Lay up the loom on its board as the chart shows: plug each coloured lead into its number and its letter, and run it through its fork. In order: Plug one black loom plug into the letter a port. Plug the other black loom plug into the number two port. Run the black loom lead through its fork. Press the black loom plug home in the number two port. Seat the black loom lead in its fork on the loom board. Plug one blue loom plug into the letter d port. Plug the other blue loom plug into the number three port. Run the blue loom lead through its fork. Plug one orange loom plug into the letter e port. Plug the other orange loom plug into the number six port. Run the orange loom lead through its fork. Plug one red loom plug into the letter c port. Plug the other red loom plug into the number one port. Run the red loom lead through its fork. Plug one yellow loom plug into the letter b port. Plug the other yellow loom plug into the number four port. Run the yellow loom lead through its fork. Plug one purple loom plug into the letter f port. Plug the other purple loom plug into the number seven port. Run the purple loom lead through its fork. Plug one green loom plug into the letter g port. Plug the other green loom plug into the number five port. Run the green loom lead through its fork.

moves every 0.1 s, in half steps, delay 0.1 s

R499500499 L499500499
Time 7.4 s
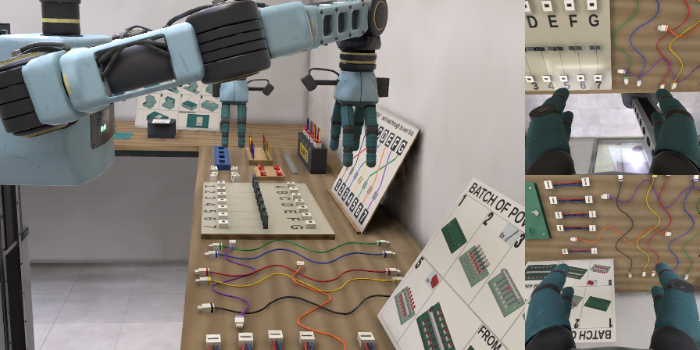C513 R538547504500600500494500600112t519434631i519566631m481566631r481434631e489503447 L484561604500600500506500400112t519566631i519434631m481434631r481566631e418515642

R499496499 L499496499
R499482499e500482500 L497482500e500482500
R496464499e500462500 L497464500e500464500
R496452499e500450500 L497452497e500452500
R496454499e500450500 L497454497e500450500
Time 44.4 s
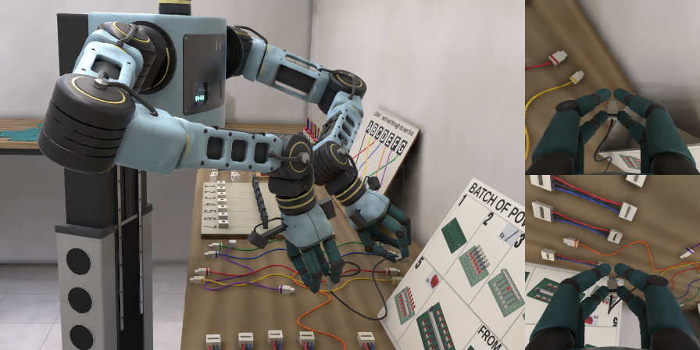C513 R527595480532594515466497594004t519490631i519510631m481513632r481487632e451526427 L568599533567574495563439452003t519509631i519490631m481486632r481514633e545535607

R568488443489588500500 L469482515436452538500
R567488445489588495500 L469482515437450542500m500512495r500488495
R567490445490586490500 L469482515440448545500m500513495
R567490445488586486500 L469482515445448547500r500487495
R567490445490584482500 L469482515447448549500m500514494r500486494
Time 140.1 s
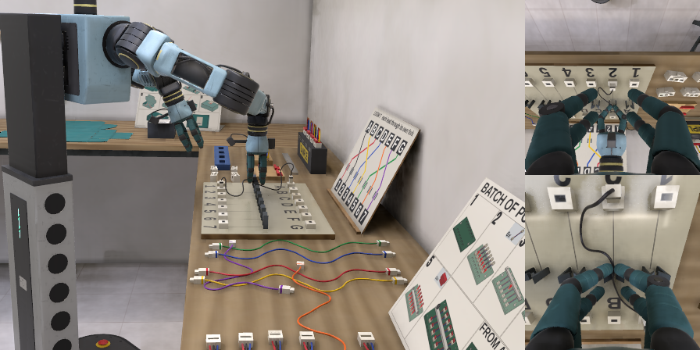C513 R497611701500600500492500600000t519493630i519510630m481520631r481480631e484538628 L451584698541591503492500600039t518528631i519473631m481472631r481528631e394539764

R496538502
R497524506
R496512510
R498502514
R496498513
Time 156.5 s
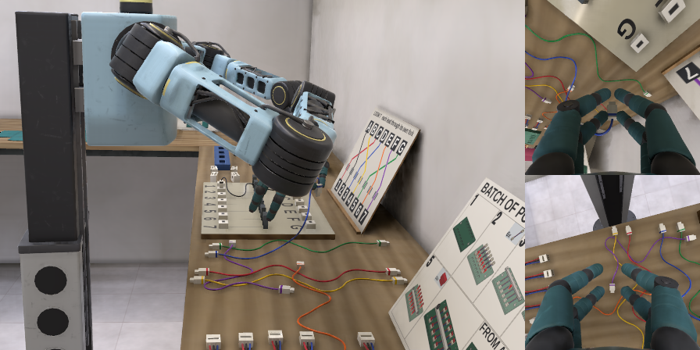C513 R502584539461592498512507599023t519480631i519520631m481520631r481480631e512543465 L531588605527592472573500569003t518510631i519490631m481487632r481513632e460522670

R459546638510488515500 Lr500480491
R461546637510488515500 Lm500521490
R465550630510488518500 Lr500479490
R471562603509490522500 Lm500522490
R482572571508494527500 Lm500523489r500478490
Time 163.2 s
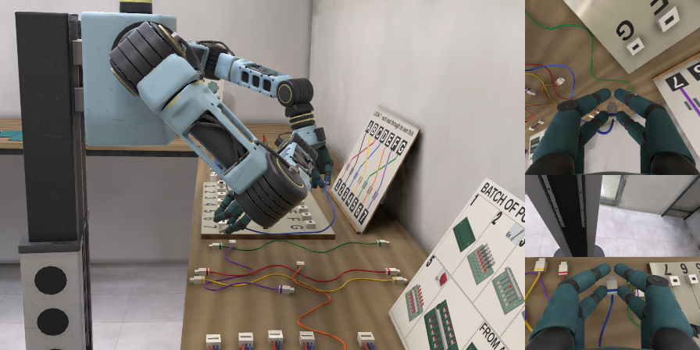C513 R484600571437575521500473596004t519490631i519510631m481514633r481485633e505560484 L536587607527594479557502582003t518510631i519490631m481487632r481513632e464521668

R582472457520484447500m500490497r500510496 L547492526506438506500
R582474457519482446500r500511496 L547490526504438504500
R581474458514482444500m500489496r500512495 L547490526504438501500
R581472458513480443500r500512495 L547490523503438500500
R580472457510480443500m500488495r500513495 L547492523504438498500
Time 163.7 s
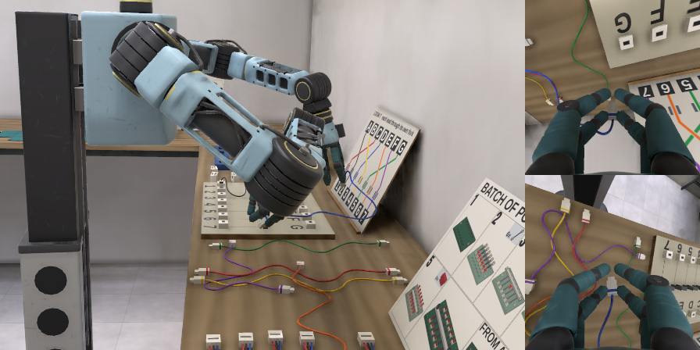C513 R503594562468590528475463589004t519490631i519510631m481514633r481486633e509551471 L547585613528596495514501599003t518510631i519490631m481487632r481513632e472520663

R580474457507480443500m500487495r500514495 L546492524506438497500
R581474456504480443500m500487494r500514494 L547492526506438494500
R581474456502480443500m500486494r500515494 L547492526505438491500
R581474458499480443500r500516493 L547492526504438490500
R580476460496482444500m500485494 L546492524504440487500
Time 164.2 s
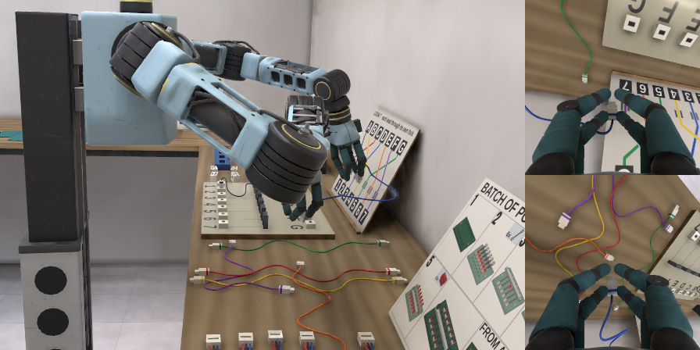C513 R522588553504595532447475581004t519490631i519510631m481513632r481486632e508543460 L557583620529595512467498594003t518510631i519490631m481487632r481513632e480521657

R570478464496484449500m500484493r500517492 L540494522504448490500e532494467
R555482472495488459500 L532496516504460490500
R534488482497492472500m500483493r500518492 L520496511503474491500
R515496490m500483492 L509498505501486496500
Rm500482491r500519491
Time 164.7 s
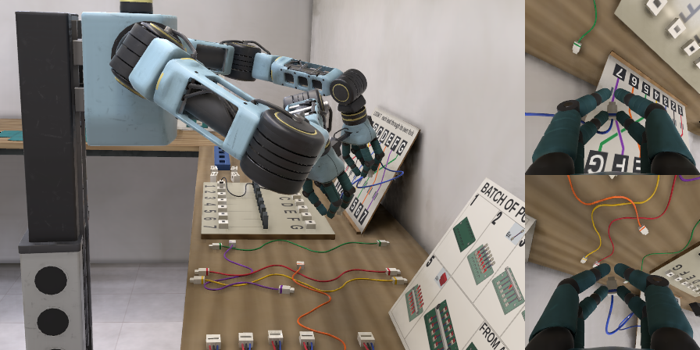C513 R537583546533589532433498575004t519490631i519510631m481513632r481486632e507538453 L566581624528593525435500576003t518510631i519490631m481487632r481513632e486520651

Rr500520491
Rm500481491
Rr500521490
Rm500480491
Rr500522489
Rm500479490r500523489
hold
Rm500478490
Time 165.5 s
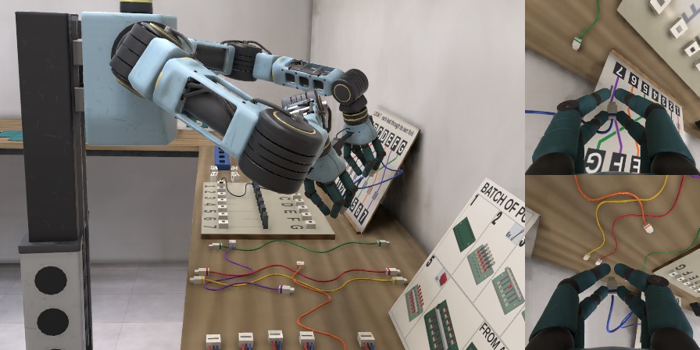C513 R538583545535588531433500574004t519490631i519510631m481513632r481487632e506538453 L566581625528593525433500574003t518510631i519490631m481487632r481513632e486520650

Rr500524488
Rm500477489
Rm500476489r500525487
Rr500526487
Rm500475488 B498503498
Rr500527486 B495508494
R494500503m500474487 B491514490
B487520486
R496500504m500473486r500528485 B483526482
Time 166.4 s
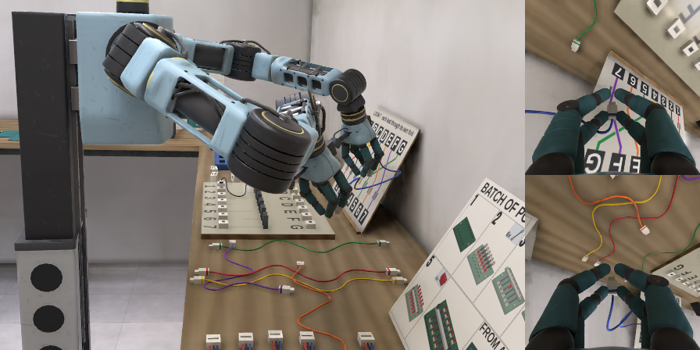C513 R534583546535588531435500576004t519490631i519510631m481513632r481487632e502538454 L565581625529593525435500576003t518510631i519490631m481487632r481513632e485520652

B480531478
Rm500472486r500529484 B478536475
B475540471
Rm500471485 B472545468
Rr500530483 B470549466
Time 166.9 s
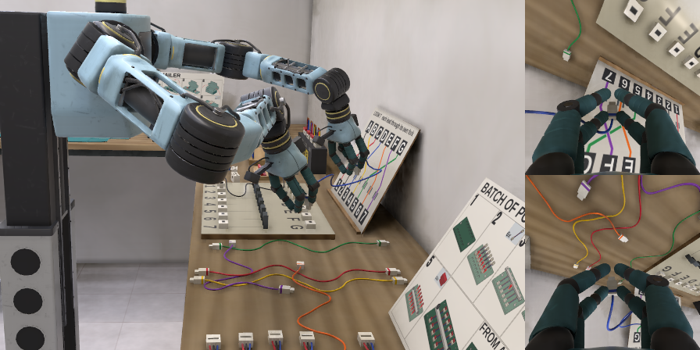C513 R519583553538588527442500582004t519490631i519510631m481513632r481487632e480538464 L557581628531593522442500582003t518510631i519490631m481487632r481513632e480520662

B468552464
Rm500470484r500531482 B466555461
B465558459
Rm500469483r500532482 B464560458
B463561458
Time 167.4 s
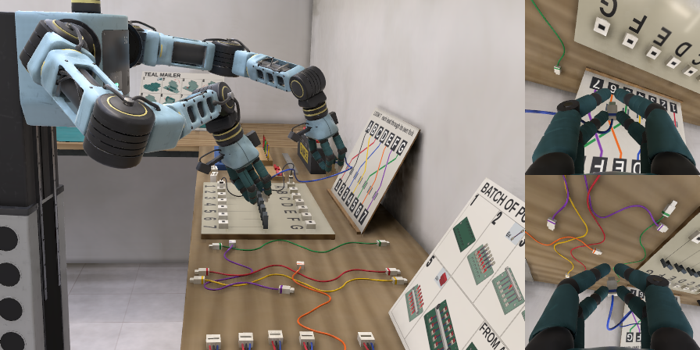C513 R496583567542588521455500589004t519490631i519510631m481513632r481487632e445538483 L544581636534593517455500589003t518510631i519490631m481487632r481513632e474520679

Rr500533481 B463561457
Rm500468482 B463561457
Rr500533480 B463561457
Rm500467481r500534480 B464560458
B465558460
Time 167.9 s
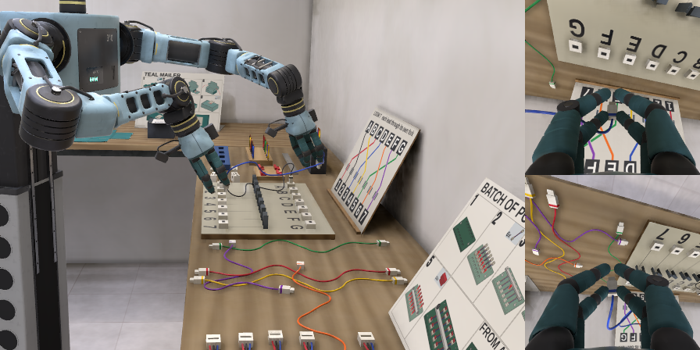C513 R474583585545588514470500595004t519490631i519510631m481513632r481487632e410538511 L532581646536593511470500595003t518510631i519490631m481487632r481513632e470520700

Rm500466480r500534479 B466556461
Rr500535479 B467553463
Rr500535478 B469550465
Rm500465479 B472546468
Rr500536478 B475542471
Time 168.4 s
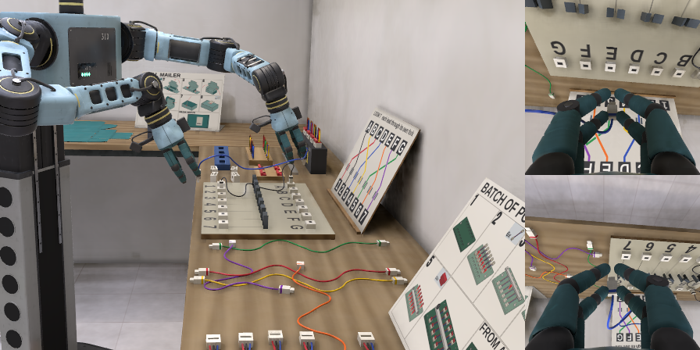C513 R457583605546588508484500599004t519490631i519510631m481513632r481487632e382538541 L523581656537593506484500599003t518510631i519490631m481487632r481513632e470520719

Rr500536477 B477537474
Rm500464478 B480532477
Rr500537476 B483526481
Rm500463477 B487521485
B490515489
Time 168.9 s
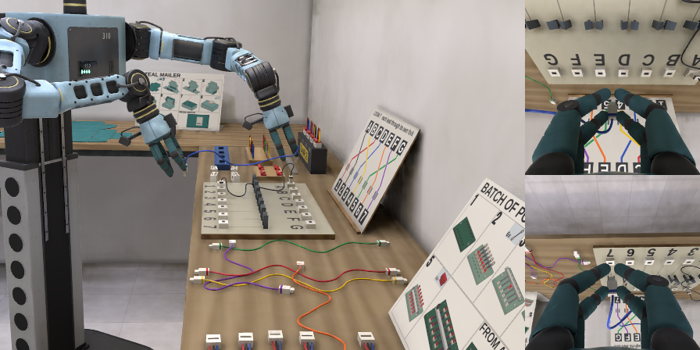C513 R448583618547588503493500600004t519490631i519510631m481513632r481487632e367538562 L519581663538593503493500600003t518510631i519490631m481487632r481513632e471520731

B494509493
B497504497
hold
Rm500463476r500537475
hold
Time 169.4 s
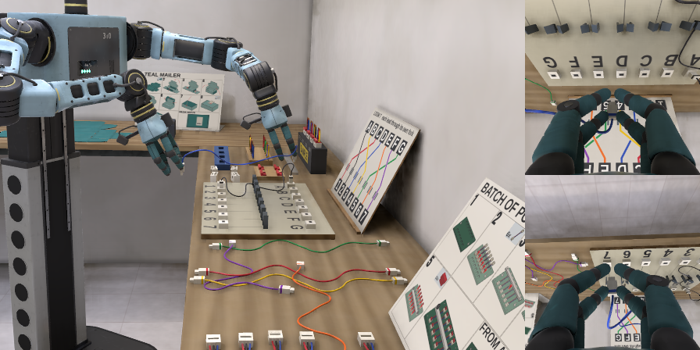C513 R446583620547588503494500600004t519490631i519510631m481513632r481487632e364538568 L518581664538593502495500600003t518510631i519490631m481487632r481513632e471520734

hold
R500508506 L503516508
R504516510500498500500 L509536514500498500500
R512530517 L519564524
R516538521500496500500m500463475 L526584531500496500500
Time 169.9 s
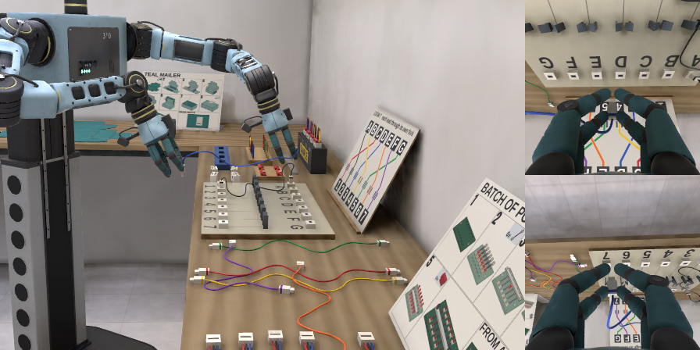C513 R447585621547588503494500600004t519490631i519510631m481513632r481487632e364539568 L519585665538593502494500600003t518510631i519490631m481487632r481513632e471521735

R515536519 L523580531
R510528515 L518564525501498499500
R504516510500498500500 L507536515
L503516506
hold
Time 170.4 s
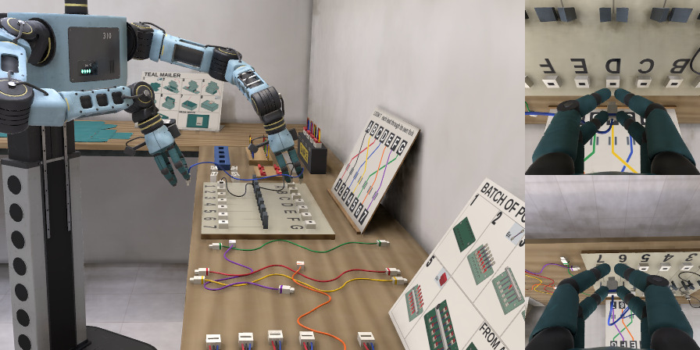C513 R450591624546589504492500600004t519490631i519510631m481513632r481487632e368542571 L524598670538593504492499600003t518510631i519490631m481487632r481513632e470528735

L499502501
hold
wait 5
L499518501
L499536501
L499548501
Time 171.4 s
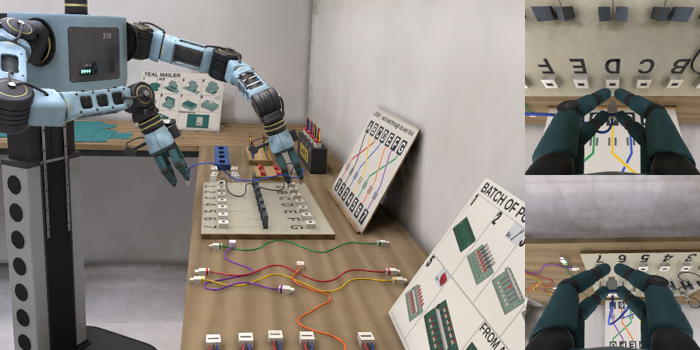C513 R450591625546589504492500600004t519490631i519510631m481513632r481487632e368542571 L524599671538592504492499600003t518510631i519490631m481487632r481513632e470528735

L499548501
L499540501
L499532501
L499524501
L497518500
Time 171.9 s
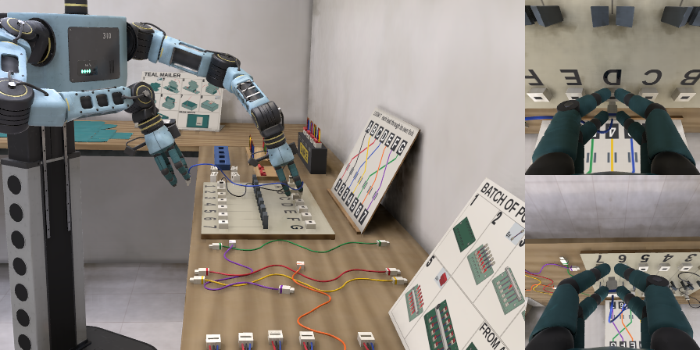C513 R450591625546589504492500600004t519490631i519510631m481513632r481487632e368542571 L524609671538593504492499600003t518510631i519490631m481487632r481513632e469533732

L497516500
L497514500
L499512501
hold
hold
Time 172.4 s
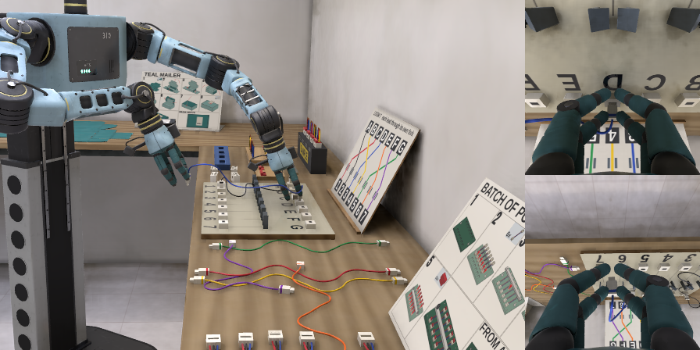C513 R449591625546589504492500600004t519490631i519510631m481513632r481487632e368542571 L524611671538592504492499600003t518510631i519490631m481487632r481513632e468534731

R500502500 L499506501e501494499
L499502501
L500500500
L501498501
hold
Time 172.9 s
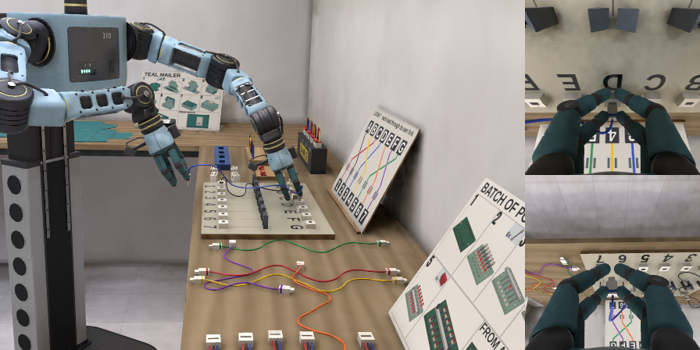C513 R450591624546589504492500600004t519490631i519510631m481513632r481487632e368542571 L524611671538592504492499600003t518510631i519490631m481487632r481513632e469533731

hold
L500502500
L500504500
L499506501
L499508501
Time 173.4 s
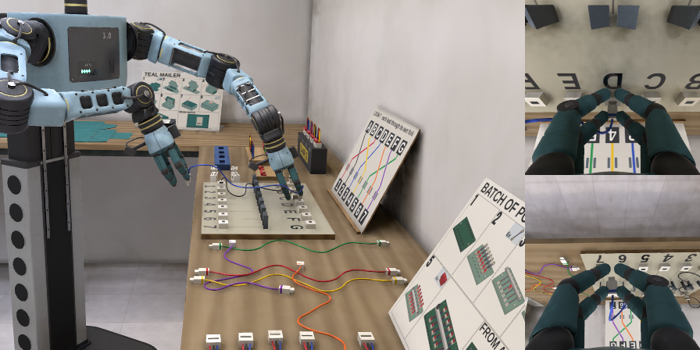C513 R450591624546589504492500600004t519490631i519510631m481513632r481487632e368542571 L524611671538592504492499600003t518510631i519490631m481487632r481513632e469533731

L499510501
L499510501
L499510501
hold
hold
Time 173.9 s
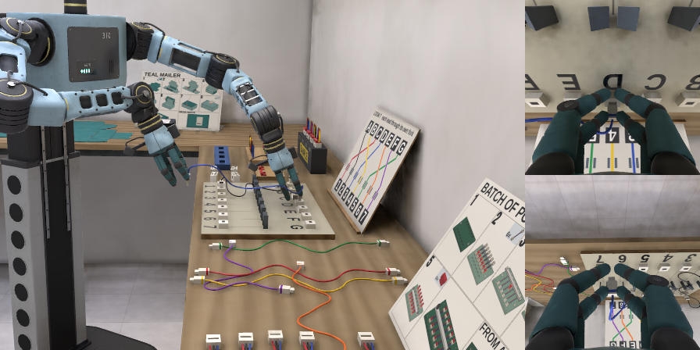C513 R449591624546589504492500600004t519490631i519510631m481513632r481487632e368542571 L524611671539592504492499600003t518510631i519490631m481487632r481513632e469533731

L499508501
L499506501m500537475
L499504501
hold
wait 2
L497506503
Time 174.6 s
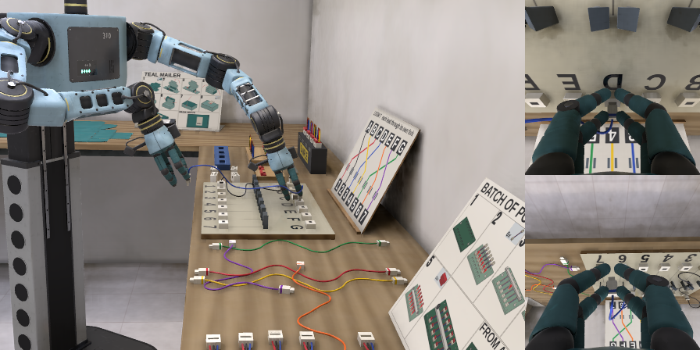C513 R450591624546589504492500600004t519490631i519510631m481513632r481487632e368542571 L524611671538592504492499600003t518510631i519490631m481487632r481513632e469533731

L496506502
L497508503
L499510501
hold
hold
